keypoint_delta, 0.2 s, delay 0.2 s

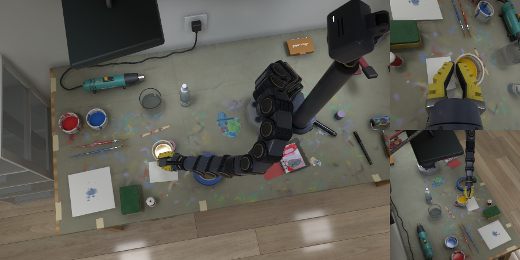R -112 1141 267, -74 63 24, 16 -19 97, 0. Camera 1227, 0 95 31, 100 0 0

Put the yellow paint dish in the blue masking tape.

R586497477499502490496501490
